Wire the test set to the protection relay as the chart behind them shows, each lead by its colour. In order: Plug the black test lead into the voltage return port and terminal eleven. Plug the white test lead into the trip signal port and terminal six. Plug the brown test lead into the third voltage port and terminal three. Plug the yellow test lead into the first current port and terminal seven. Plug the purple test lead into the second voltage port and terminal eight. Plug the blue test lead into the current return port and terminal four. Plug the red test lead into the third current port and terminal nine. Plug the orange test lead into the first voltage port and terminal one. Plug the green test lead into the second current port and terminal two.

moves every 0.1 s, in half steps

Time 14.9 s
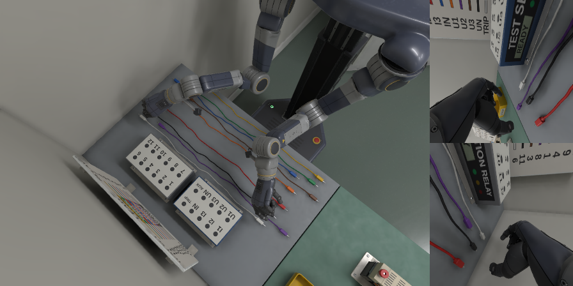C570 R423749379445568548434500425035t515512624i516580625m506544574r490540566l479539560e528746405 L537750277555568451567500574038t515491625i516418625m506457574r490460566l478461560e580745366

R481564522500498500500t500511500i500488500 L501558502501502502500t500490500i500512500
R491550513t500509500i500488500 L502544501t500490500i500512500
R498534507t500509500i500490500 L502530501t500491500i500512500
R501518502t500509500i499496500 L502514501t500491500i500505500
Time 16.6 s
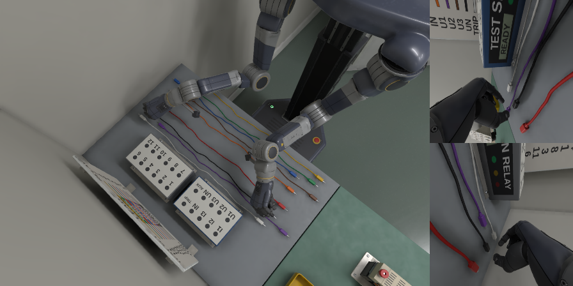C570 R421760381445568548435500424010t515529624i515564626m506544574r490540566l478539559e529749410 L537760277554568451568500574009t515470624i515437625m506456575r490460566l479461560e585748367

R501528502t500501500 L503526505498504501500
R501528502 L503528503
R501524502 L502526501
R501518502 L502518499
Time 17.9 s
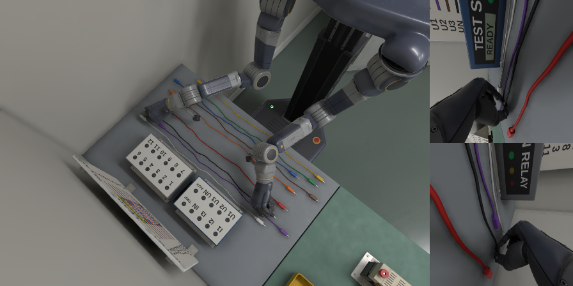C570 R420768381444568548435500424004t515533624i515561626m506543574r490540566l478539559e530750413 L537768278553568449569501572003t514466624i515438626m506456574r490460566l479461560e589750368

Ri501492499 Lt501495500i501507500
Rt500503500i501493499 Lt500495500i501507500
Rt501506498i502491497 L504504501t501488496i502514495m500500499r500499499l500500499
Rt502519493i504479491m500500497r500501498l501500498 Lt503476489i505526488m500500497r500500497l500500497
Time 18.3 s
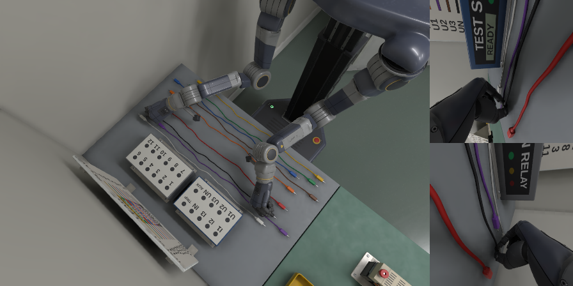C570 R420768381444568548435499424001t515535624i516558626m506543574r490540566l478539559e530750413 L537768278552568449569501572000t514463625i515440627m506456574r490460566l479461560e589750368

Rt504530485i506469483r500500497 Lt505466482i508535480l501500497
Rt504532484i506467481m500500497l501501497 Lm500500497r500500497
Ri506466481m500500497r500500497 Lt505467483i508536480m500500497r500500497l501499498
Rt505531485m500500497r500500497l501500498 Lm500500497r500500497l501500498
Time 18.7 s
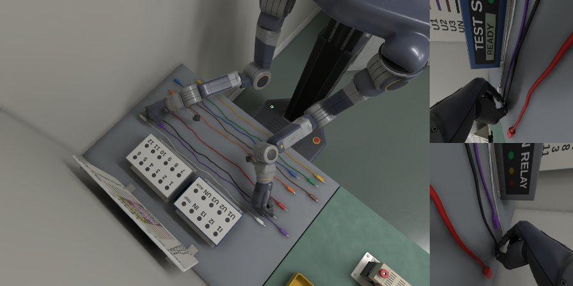C570 R420767381444568548435499424000t514537623i516557626m506544571r490540563l479540556e530750413 L537768277552568449569501572000t515461624i516441626m506456571r490460562l479461556e589750368

R504500501m500500497l500500498 L504500501m500500497r500500497l500500498
R504482501m500500497r500500497l500500498e500496485 L503482503m500500497r500500497l500500498
R504456499498500501500 L499456504500500500500e480492503
R505422495488502503500t505525489i505473487m500500497r500501497l500501498 L491424506495500512500t504474488i506529486m500500497r500499497l500499498e479490506
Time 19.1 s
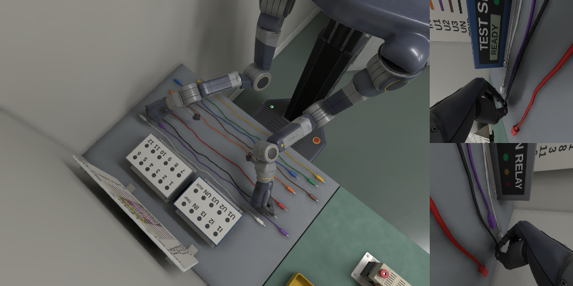C570 R420763380444568547435499424000t514537623i516557626m506544567r490540560l479540554e530749411 L537763278553568449569501572000t515461624i516441626m506456567r490460559l479460554e587750368

R508402492479502506500t504517494i503481492m500500497r500501497l500501498 L486404510490500523500t503481493i504521491m500500497l500499498e485490506
R511400485473502507500t504514496i503484494l500501498 L481400513487498530500t502485494i503518493l500499498
R511408480469502506500t503514495m500501497r500501498l500501498 L475408515488498534500i503519493m500500497r500499499
R510420477467502500500i502484494 L470420512493498535500t503484494m500499498l500499499
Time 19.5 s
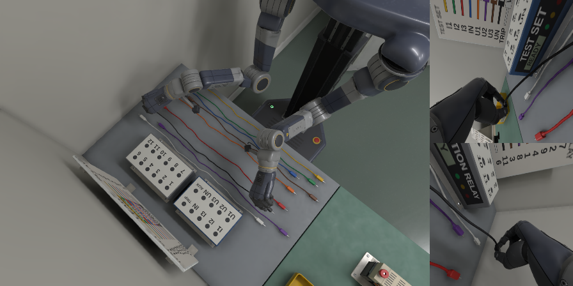C570 R422743376442574534434482427000t515536624i518557626m506544564r490541557l478541552e529746406 L532743280538573443566522572000t514463624i516441626m507456564r490459557l478459552e584748369

R508430475468504496500 L468432511499496535500
R505440472469504492500i501483493r499502499 L465440509503494536500t503483494i503518493r499499499
R507448471468504490500 L463448510505494536500
R507454471468504488500 L461456510509494533500
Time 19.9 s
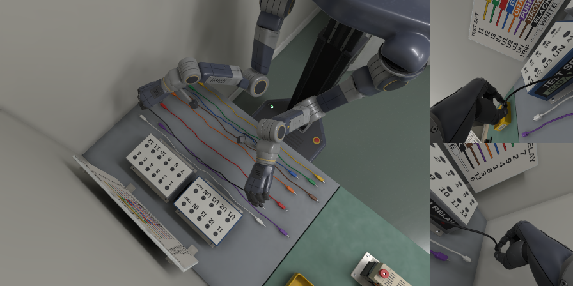C570 R423730369447583516431468435000t515536624i516557626m506545562r490543556l478542551e526741399 L523730282518582445555538575000t514463624i516442626m507455563r490458556l478458551e577743369

R506460469469504483500 L463462510511494532500
R505466470470506481500 L463466508513494534500
R504470468472506480500 L461470508515496533500
R504472468472504478500e488458464 L460474506518496530500
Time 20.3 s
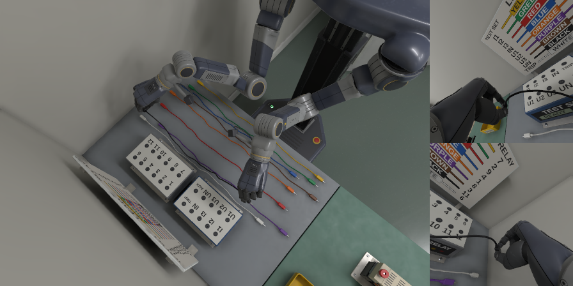C570 R425722362460592498423465446000t515536624i516557626m506545562r490543555l478542551e522733391 L513722284499589454541542581000t514463624i516442626m507455563r490458556l478458551e570737369

R504476468472504478500e487456466 L462478504520496530500
R502482467473502476500 L462482504522498529500
R502486467474502474500 L461486502524498529500e469466500
R500488469476502473500 L463490499524498527500e471466499
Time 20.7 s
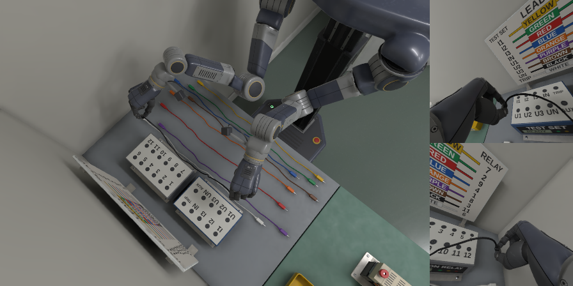C570 R425719353477595479416470455000t515536624i516557626m506545562r490543555l478542551e519724384 L503719285479593470530535588000t514463624i516442626m507455563r490458556l478458551e563730369

R498492469476500473500 L463492501524500527500
R497496472476500473500 L467494498526500526500
R497498472476500473500 L468498498526500526500
R497500474474500474500t504515495i503484494 L472502497524500527500
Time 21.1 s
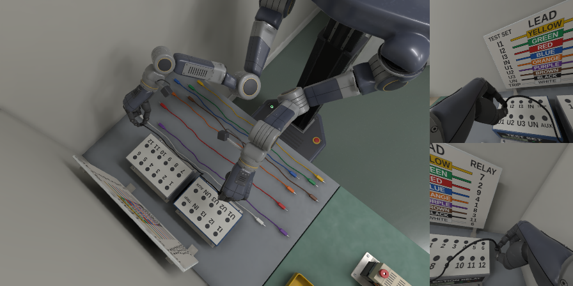C570 R425718346498592462411481459000t515536624i516557626m506545562r490543555l478542551e515716382 L494718286461591488524523594000t514463624i516442626m507455563r490458556l478458551e558724368

R496504476475500476500 L474504494524500527500
R494506479477500475500 L478508493526500526500
R493508481476500473500 L481508492525500524500
R495510487479500476500 L488508493521500524500
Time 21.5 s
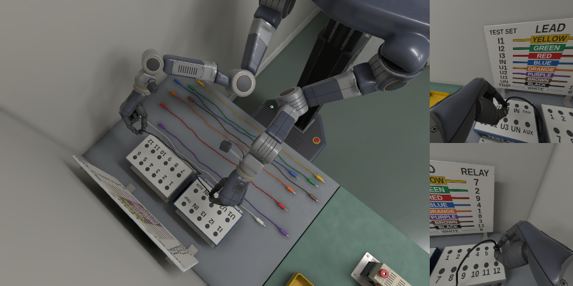C570 R424719340516582446408492462000t516536624i518557626m506545562r490543555l478542551e510711381 L487719285443582504521509597000t514463624i516442626m507455563r490458556l478458551e556721366

R496508491482500480500 L490510494518500520500
R498506492486500485500 L495510495514500515500
R499506496489500490500e492488500 L498506494509500510500
R499504498 L501502498505500505500
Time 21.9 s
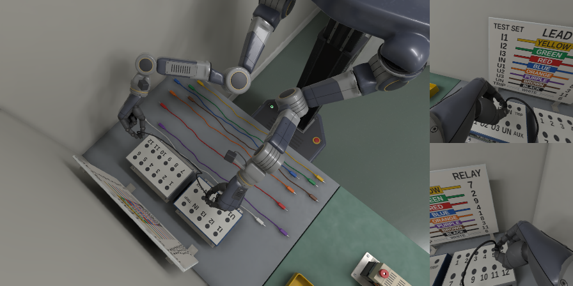C570 R423721338525573437407499462000t516536624i518557626m506545562r490543555l478542551e507709382 L485721284434574513520501598000t514463624i516442626m507455563r490458556l478458551e556721365

Lt504482494r500499500
hold
hold
hold
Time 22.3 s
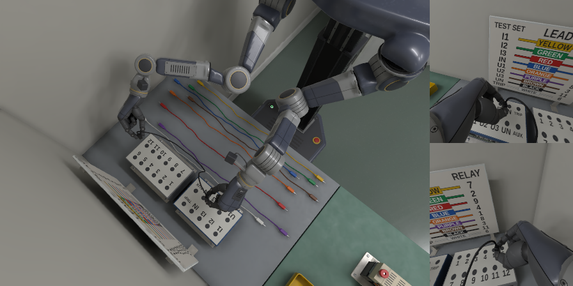C570 R423721337526573437407500462000t516536624i518557626m506545562r490543555l478542551e507708382 L485721284434573514520500598000t515463625i516442626m507455563r490457556l478458551e556721364

hold
hold
R514514492 L491514506
R525530483501500498500t504514495i500485494 L478530512501500502500t503484494i503516494
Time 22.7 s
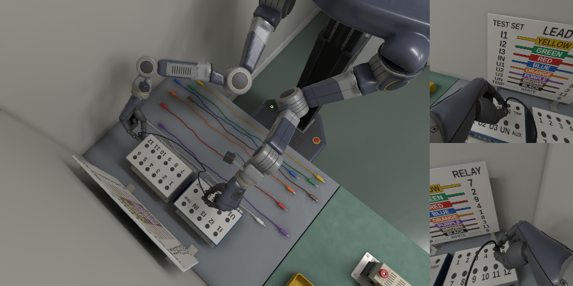C570 R424724336526573437407500462000t516536624i518557626m506545562r490543555l478542551e508709382 L483724285434573514521500598000t515463625i516442626m507455563r490457556l478458551e557721365

R525542479 L479542514
R519550485i500486495 L484548510t503485495i502515495
R514550490t503513496i502487496 L489550507e508516508
R510546497t501513496 L495546505e508514506
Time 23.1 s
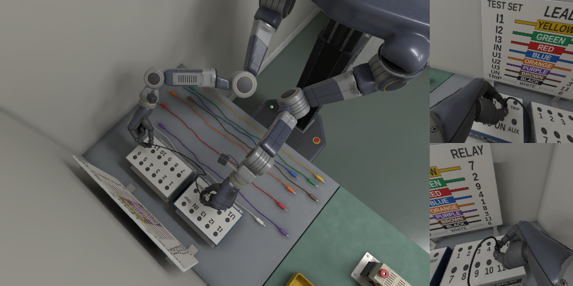C570 R428734333526573437407501462000t519536624i516557626m506545562r490543555l478542551e513715382 L479734286433573514521500598000t515463624i516441626m507455563r490457556l478458551e559725367

R506538500 L501538504e509514502
R504528501 L502526501e508510500
R502514501 L502514499e503504497
R502502499 Le501500498
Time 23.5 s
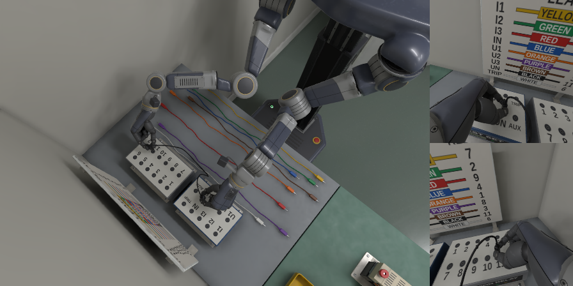C570 R428740333526573437407501462000t518536624i516558626m506545562r490543555l478542551e514718383 L479740287433573514520500598000t515463624i516441626m507455563r490457556l478458551e560727368

L504498501
Rt500512496
Ri502487495
R496500499499500502500t500511496
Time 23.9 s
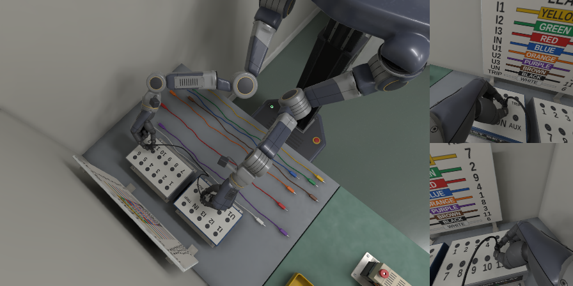C570 R428740333526573437407501462000t518536624i516557626m506545562r490543555l478542551e514718383 L479740287433573514520500598000t515463624i516441626m507455563r490457556l478458551e561728368

R491504496t500510497i502488496
R493502498 L502498499
Rt499511497i501489496
R502498501i501489496
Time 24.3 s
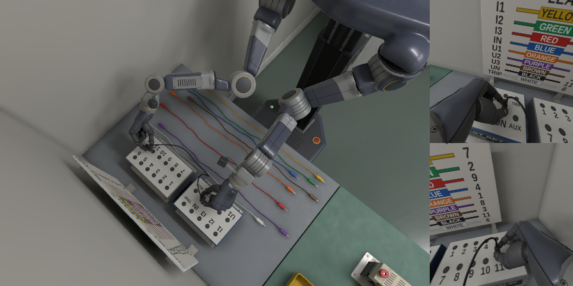C570 R426741332526573437407500462001t517535624i516557626m506545562r490543555l478542551e513718384 L479740286433573514520500598000t515463624i516441626m507455563r490457556l478458551e561727368

Rt500510497
hold
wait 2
R506496500 L504500501
R510496499 L506502500
